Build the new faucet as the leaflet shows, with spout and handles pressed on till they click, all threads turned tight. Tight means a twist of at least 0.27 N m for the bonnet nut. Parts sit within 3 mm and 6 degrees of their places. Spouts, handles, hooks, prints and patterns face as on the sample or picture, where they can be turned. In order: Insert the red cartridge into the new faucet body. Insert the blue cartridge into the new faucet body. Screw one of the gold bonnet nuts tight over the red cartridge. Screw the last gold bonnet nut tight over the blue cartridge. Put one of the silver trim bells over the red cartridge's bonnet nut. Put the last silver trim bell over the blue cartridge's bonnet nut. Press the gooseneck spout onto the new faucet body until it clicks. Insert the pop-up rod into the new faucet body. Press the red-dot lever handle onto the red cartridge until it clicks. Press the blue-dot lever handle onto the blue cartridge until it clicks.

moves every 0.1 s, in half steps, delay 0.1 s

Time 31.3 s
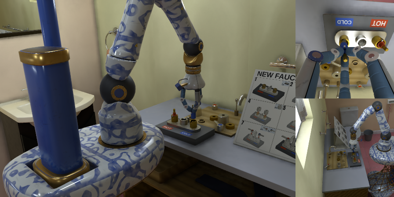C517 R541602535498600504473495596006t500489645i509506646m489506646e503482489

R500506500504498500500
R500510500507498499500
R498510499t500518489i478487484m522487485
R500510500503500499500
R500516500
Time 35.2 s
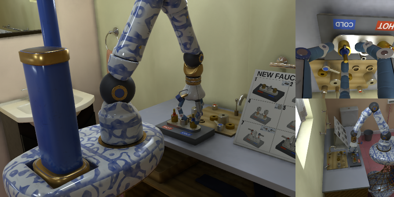C517 R541612535499600508472492596053t500464646i530517646m472517646e510485491

Rt500502500
hold
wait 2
R500494500
R500480500
R501466503
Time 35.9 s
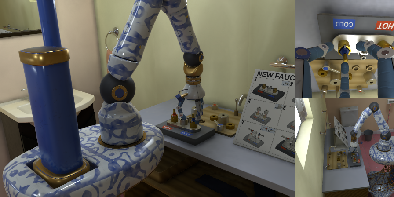C517 R541610535499600508472492596052t500466646i529517647m471517646e508484490

R504462506500496500500
R516468518500488500500
R534482545498472499500
R553496570495450496500
R565508586495430496500
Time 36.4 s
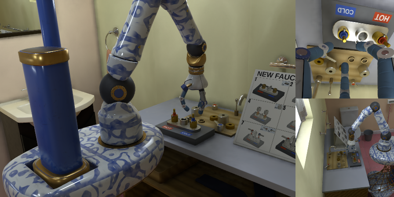C517 R548604544498600506452494587052t500466646i529517647m471517646e512486492

R571516593495416496500
R571526593496410494500
R568538590496412494500
R556550573495426496500
R541556553497444496500m500499500
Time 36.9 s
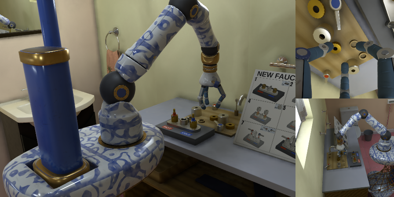C517 R566612567498600500404499529052t500466646i529517647m471517646e533507506

R525552532500464496500
R511540514502480496500
R503520504501490498500
hold
R500500500
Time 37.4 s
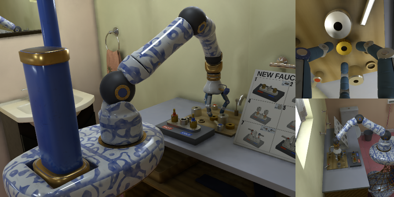C517 R569621572500600499400500510051t500466646i529517647m470516646e538515510

hold
R500504500t500503500i498499500m503499500
R502514501t500504499i495497498m504498499
R502524501t500500501i499500500m500501500
R502528501t500502500i496498499m503499500
R500524500t500509498i489494497m511494497
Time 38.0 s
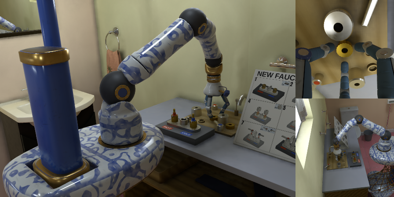C517 R569625572500600499400500510046t500468647i526515646m473516646e539517511

R501512498t500501500i501500501m500500501
Ri503502501
Rt500495501i506504502
R500500500i503502500
Rt500504500i497498500m504498500
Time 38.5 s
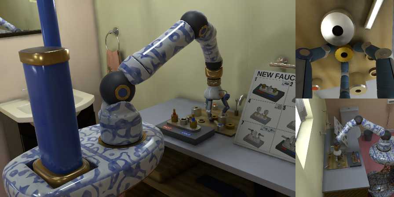C517 R569627572500600499401500510046t500469647i527516647m473516647e539518511

hold
Rt500505500m505497500
Rt500505500i496498500m505497500
Rt500505500i496498500
Rt500499500i496498500m500499500
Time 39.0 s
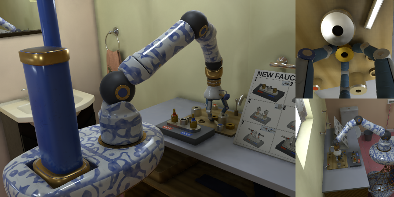C517 R569627572500600499401500510035t500475647i522513647m478513647e539518511

Rt500505498i494496498m508495497
Rt500514494i484491492m518489491
Rt500517493i482489490m521488489
hold
R498494499
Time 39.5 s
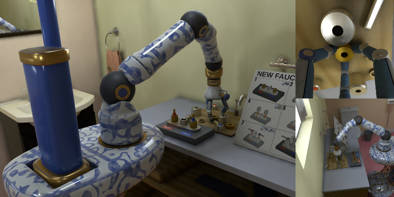C517 R569627572500600499401500510032t500475646i521512646m480512646e539518511

R496482498502496501500
R487466494502488501500
R468452487500472500500
R448446480500456500500t500518492i481489489m520487489
R431442474500438500500t500520491i478487487m523486487
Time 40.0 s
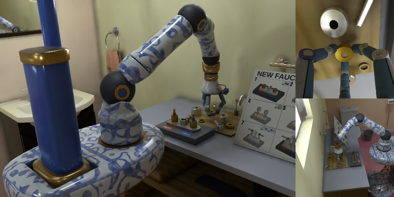C517 R563617569500600500400500490032t500476646i520512646m480512646e536510506

R418442468499424502500t500522489i476486485m525484484
R413448463499418502500i476485485
R413454463499416502500
R409458463499416502500
R409464463498422504500e470466455
